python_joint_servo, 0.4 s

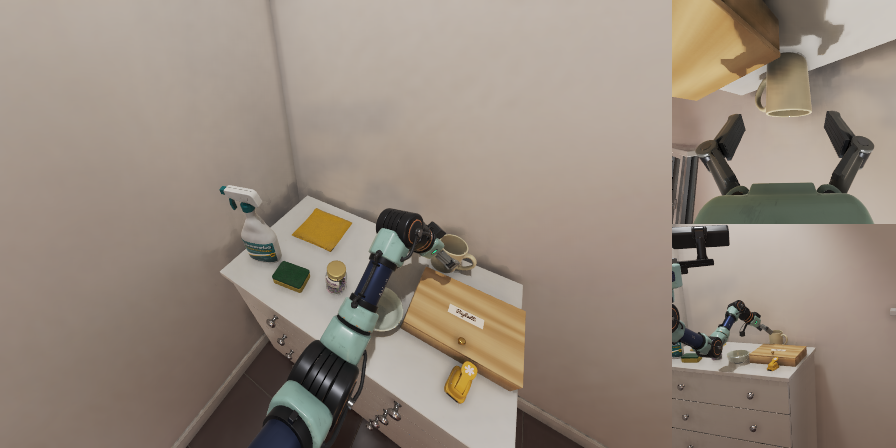R joints -30 49 71 -25 -79 30, 667 275 113, 73 -6 -68, 8 100 1, 96. Torso joints 164. Base. Camera 238 72 598, 33 62 -71, 89 -47 0
arm.servo_j([-0.526, 0.858, 1.234, -0.439, -1.382, 0.532])
arm.gripper.move(0.096)
torso.move(0.164)
base.move(0.000, 0.000, 0.000)

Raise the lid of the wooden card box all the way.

arm.servo_j([-0.373, 0.601, 1.755, -0.161, -1.525, 0.153])
